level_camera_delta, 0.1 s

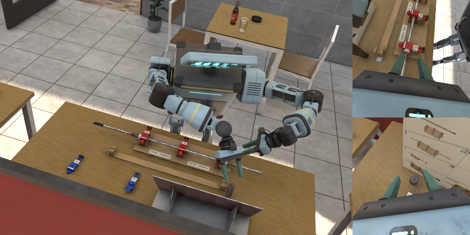R 376 1114 957, 29 70 -65, -91 0 -40, 60. L 453 1120 1133, -69 70 20, 28 0 96, 36. Base. Camera 1274, 8 65 76, 99 -12 0

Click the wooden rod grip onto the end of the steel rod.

R500512497501501500500 L500500500
